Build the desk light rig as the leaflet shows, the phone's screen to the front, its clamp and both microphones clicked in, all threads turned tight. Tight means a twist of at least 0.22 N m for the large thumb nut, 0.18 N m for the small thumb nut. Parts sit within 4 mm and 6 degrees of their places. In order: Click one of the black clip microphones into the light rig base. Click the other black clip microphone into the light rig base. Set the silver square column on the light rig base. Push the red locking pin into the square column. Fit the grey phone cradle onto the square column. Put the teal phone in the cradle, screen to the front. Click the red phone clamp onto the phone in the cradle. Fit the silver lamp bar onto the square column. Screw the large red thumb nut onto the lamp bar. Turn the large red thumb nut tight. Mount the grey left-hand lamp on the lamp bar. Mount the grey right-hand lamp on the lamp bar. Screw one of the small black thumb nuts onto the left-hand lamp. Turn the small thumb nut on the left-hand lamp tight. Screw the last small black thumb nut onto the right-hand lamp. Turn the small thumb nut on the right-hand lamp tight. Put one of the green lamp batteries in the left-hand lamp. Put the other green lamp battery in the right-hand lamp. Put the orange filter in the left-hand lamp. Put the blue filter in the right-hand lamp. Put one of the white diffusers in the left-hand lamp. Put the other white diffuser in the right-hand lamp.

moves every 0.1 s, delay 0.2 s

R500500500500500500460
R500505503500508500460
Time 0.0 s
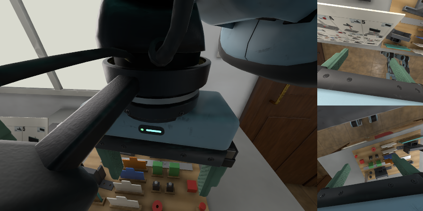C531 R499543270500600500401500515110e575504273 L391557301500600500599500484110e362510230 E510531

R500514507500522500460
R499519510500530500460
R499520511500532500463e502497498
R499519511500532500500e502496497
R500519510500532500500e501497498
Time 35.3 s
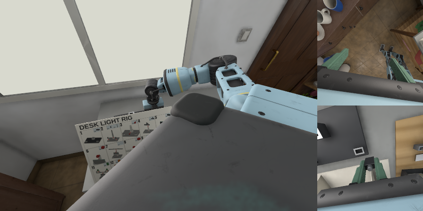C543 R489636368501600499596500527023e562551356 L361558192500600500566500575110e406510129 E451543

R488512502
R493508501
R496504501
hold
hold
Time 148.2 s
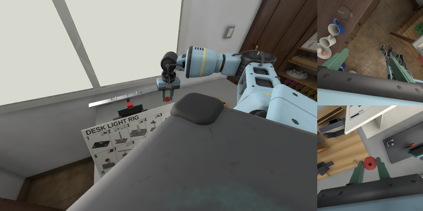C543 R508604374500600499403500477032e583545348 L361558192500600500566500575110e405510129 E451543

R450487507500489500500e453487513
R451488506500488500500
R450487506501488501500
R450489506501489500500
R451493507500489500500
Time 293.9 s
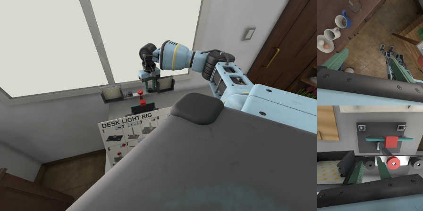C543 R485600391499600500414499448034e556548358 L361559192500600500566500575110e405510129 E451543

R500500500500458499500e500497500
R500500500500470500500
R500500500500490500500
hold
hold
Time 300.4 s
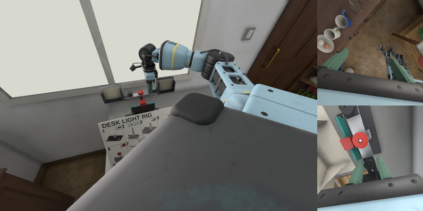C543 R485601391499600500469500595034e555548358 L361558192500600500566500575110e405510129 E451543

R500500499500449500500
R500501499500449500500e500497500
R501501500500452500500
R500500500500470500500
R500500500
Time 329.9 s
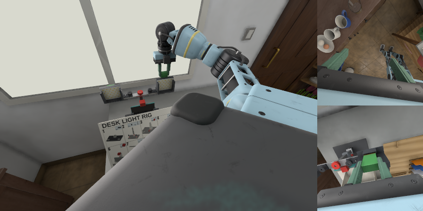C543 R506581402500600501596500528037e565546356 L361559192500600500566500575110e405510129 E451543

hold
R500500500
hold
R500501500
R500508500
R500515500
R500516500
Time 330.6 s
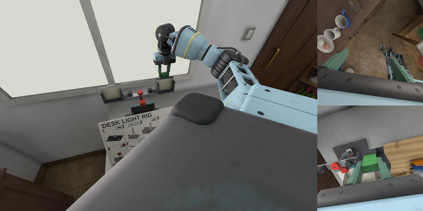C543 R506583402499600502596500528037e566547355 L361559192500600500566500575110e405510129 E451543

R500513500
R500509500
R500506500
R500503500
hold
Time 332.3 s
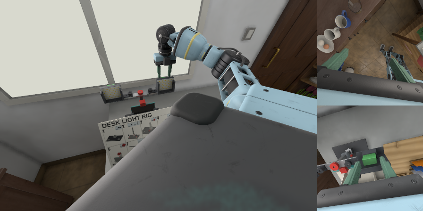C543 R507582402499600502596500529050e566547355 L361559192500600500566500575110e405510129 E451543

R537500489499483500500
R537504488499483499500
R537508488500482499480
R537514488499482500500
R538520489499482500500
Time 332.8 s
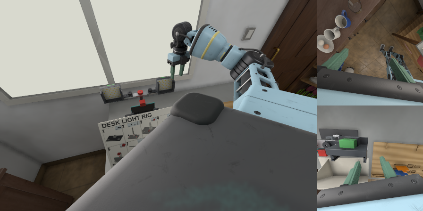C543 R525581396499600502582500557049e582546349 L361559192500600500566500575110e405510129 E451543

R537523489499482500500
R537524488500483500500e529500476
R537524488500483500500e527498474
R537524488499482500500e524498475
R538524488499482500500e521496476
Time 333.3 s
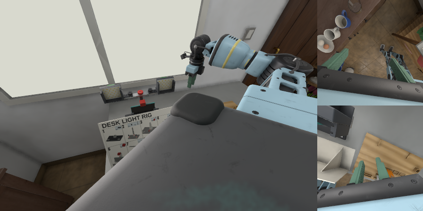C543 R546592390499600501558500582030e600545336 L361558192500600500566500575110e405510129 E451543

R538523489500482500500e520495475
R538524488500482499500e518496475
R537524488500482500500
R537524488500483500500
R538524489500483500500
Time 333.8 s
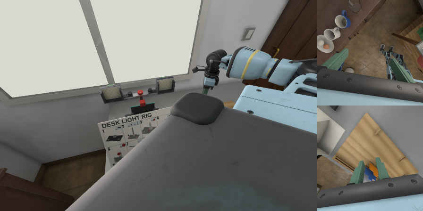C543 R567606384500600500526500596030e612543322 L360559192500600500566500575110e405510130 E451543

R538524489500482500500e510500481
R537523488500482500500e509502481
R537523488500482499500e508501483
R535522489500483499500e506501486
R528518491500486500500
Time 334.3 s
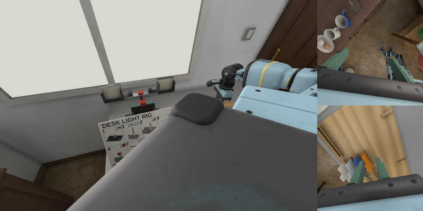C543 R588619377499600500493500600030e619542310 L361558192500600500566500575110e406510129 E451543

R521514494500490500500
R514509496500494500500
R509505497500496500500
R504502499
R501501500
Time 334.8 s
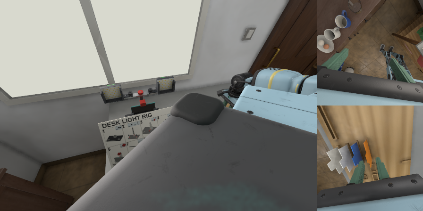C543 R601627374500600500473500596030e621542305 L361558192500600500566500575110e406510129 E451543

hold
hold
R500510499
R501520499
R501521500
R500516500500500501500e499507505
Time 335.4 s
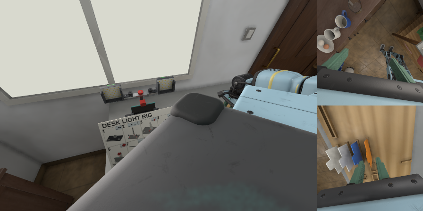C543 R602629373500600500472500596030e621543305 L361558192500600500566500575110e406510129 E451543

R499511500e499506503
R500507500e499503502
Re499502502
hold
hold
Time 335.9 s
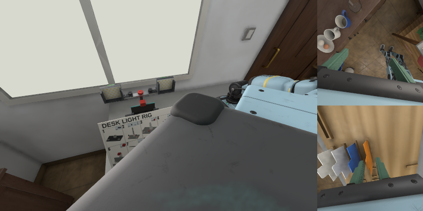C543 R602638373499600500472500596030e620545308 L361559192500600500566500575110e405510129 E451543

R500500500500500500470
hold
hold
hold
hold
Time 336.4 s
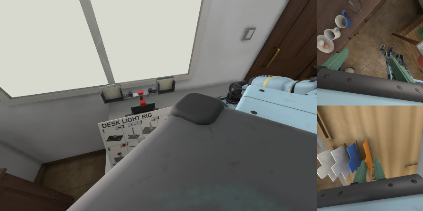C543 R602638373499600500472500596012e620545308 L361558192500600500566500575110e406510129 E451543

hold
R498483500
R492466501
R477465503e501493498
R462472506e497498508
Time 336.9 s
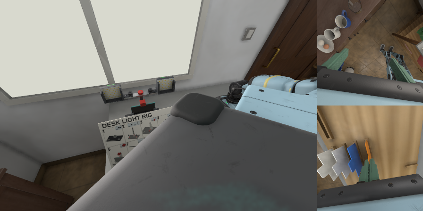C543 R601635373499600500472500596001e620544307 L361558192500600500566500575110e405510129 E451543

R455476508e494499515
R453478507e492499518
R453478507e490501520
R454478506e488502522
R454477506e487503523
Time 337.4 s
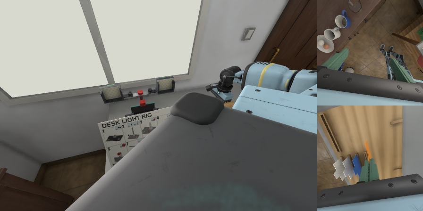C543 R581619376499600500472500596001e618542311 L360559192500600500566500575110e405510130 E451543

R453476507500499500500e485504526
R453477506e482504528
R453478505e480504528
R454479503e478505527
R454477502
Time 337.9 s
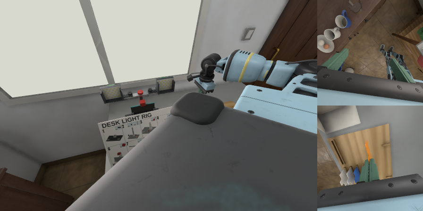C543 R555606379499600500471500596001e610544325 L360559192500600500566500575110e405510130 E451543

R454477500
R453477498
R453478497
R453478497
R453477496
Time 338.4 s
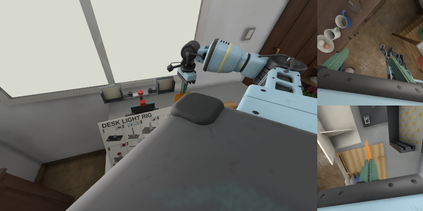C543 R530593379499600500471500596001e596546340 L361559192500600500566500575110e405510130 E451543

R453477496500499500500
R454478496
R454478496
R453477496e455491515
R453477496
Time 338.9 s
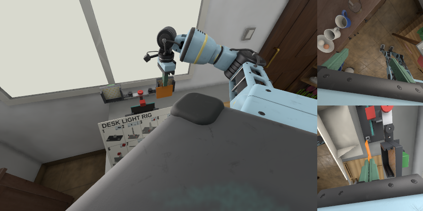C543 R504581377500600499470500595001e575546352 L361559192500600500566500575110e405510130 E451543

R453477496e455485508
R454478496e456477504
R454478496501499500500e457473500
R454479496e456473497
R451485496e453479494
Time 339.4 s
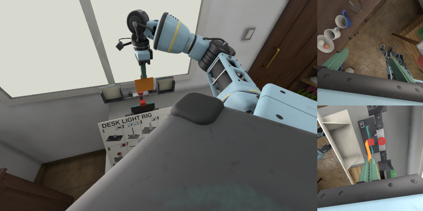C543 R478568374500600499470501595001e549538358 L360559192500600500566500575110e405510130 E451543

R449493496e451487492
R450497496
R453499496
R462499497
R473501498
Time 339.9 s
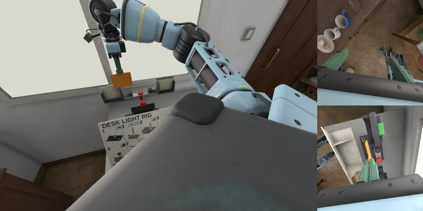C543 R451561371500600499469501595001e523528354 L361559192500600500566500575110e405510130 E451543

R483502499
R490501500
R495501500
hold
hold
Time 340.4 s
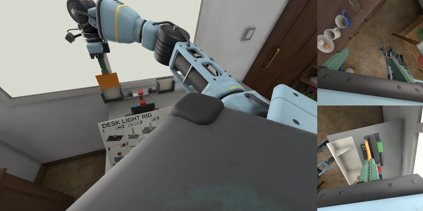C543 R437561370500600499469501595001e508527348 L361559192500600500566500575110e405510129 E451543

hold
R500506502501500500500
R500511504501501501500
R500511503
R500508501
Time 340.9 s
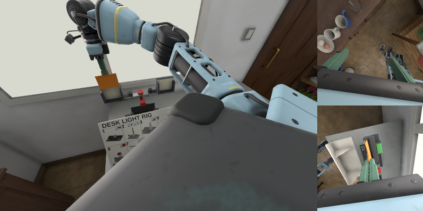C543 R436563371500600501469499595001e508527348 L361559192500600500566500575110e405510130 E451543

R500506499
R500505499
hold
hold
hold
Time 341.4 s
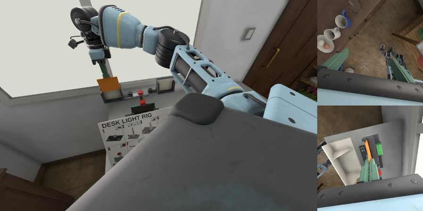C543 R436567371499600501470499595001e509530349 L361559192500600500566500575110e405510130 E451543

R500509500
R500518500
R500523500
R500521500
R499519500
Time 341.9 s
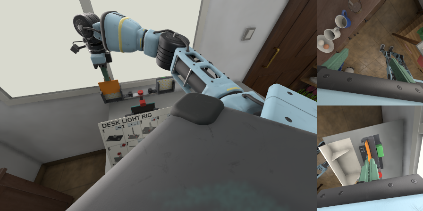C543 R436572371499600500470499595001e510532350 L361559192500600500566500575110e405510130 E451543

R499517500
R500513500
R500508500
R500503500
hold
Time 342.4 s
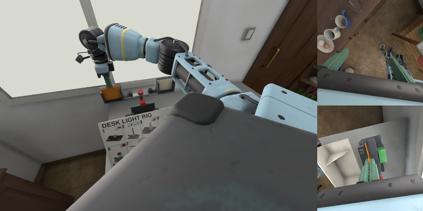C543 R436581371499600501470499595001e511537351 L361559192500600500566500575110e405510129 E451543

hold
R500500500500500500513
hold
hold
hold
hold
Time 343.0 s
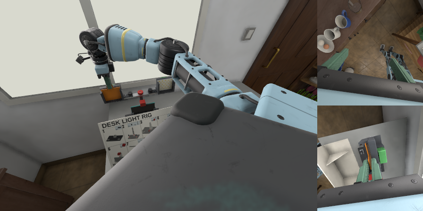C543 R436582371499600501470499595014e511537351 L361559192500600500566500575110e405510129 E451543

hold
R504486500
R511474501
R527481502
R543499503
R551507505
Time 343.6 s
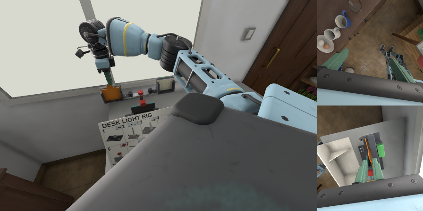C543 R440575371499600501470499595014e513535352 L361559192500600500566500575110e406510130 E451543

R552508505
R551507504
R551507503499500499516
R551507503
R551507504
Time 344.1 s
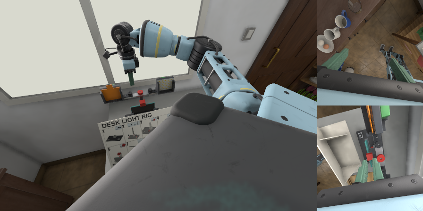C543 R467578374499600501470499595014e540537358 L361559192500600500566500575110e405510129 E451543

R552507504
R551508504
R550510504
R549513504
R548517504499501500500
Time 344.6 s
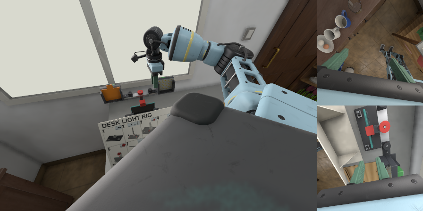C543 R496582376499600501470499595030e567542355 L361559192500600500566500575110e405510129 E451543

R547519503
R548520503
R548520503500500499500
R547520503
R547520502e531506475
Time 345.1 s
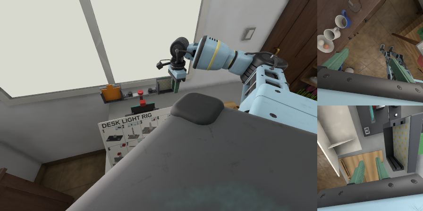C543 R523592379499600500471500596030e589546345 L361559192500600500566500575110e405510129 E451543

R548519501
R547519500
R547520497
R547520495
R547520493e521504469
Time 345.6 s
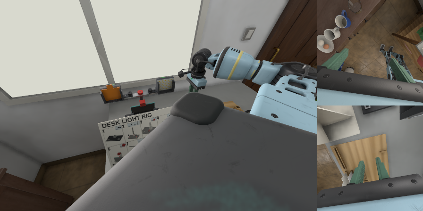C543 R549604380499600500471500596030e606549330 L361559192500600500566500575110e405510129 E451543

R546520491500501500500e519504469
R546520488e517502469
R546519486e516501468
R545520484e513501470
R544519483e511501470
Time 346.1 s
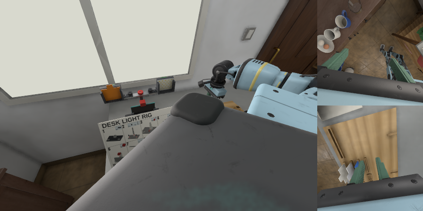C543 R575615375499600500471500596030e618550313 L361558192500600500566500575110e405510129 E451543

R543519482500500499500e510502471
R540518483e508502474
R532514486e505501481
R523511490e503501487
R514507494
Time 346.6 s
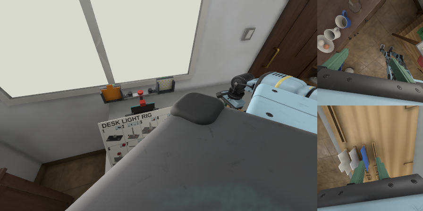C543 R598625366500600500471500596030e624551297 L360559192500600500566500575110e405510130 E451543

R509504496
hold
hold
hold
hold
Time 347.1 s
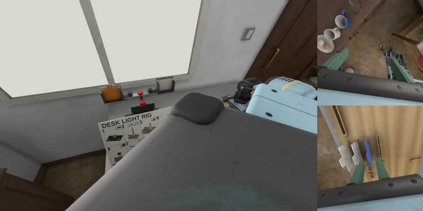C543 R604628364500600500472500596030e625551292 L360559192500600500566500575110e405510130 E451543

R501511500499501501500
R501521500
R500520500500500501500
R500515500e499508501
R500510500
R500507500
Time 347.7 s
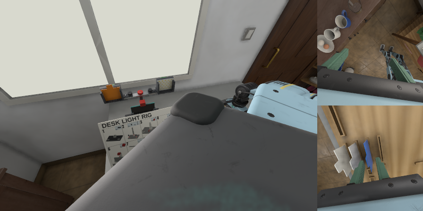C543 R604635363499600499472500596030e624552294 L360559192500600500566500575110e405510129 E451543

hold
R500501500
R500500500500500500470
hold
hold
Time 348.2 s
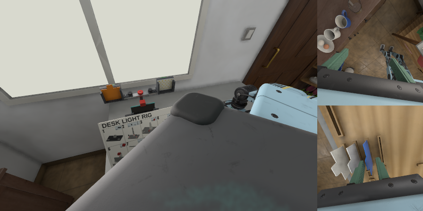C543 R604638363499600499472500596030e624554294 L361559192500600500566500575110e405510129 E451543

hold
hold
hold
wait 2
R498482501
R494464503e502490495
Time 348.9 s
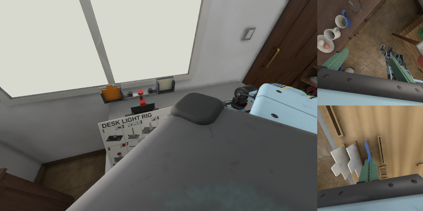C543 R604638363499600499472500596001e624554294 L361559192500600500566500575110e405510129 E451543

R482461508e500491503
R469465513e497493514
R462468516e495494520
R462468516e493495524
R462468516e492496526
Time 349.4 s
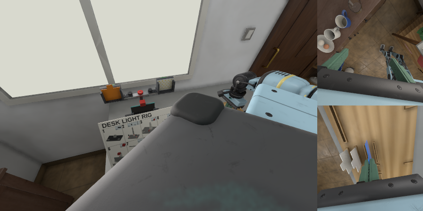C543 R595620367499600500472500596001e624550296 L361559192500600500566500575110e405510130 E451543

R462468515e490497528
R461469514e488497528
R461469514e486498529
R461468513e485498529
R460468512e483498530
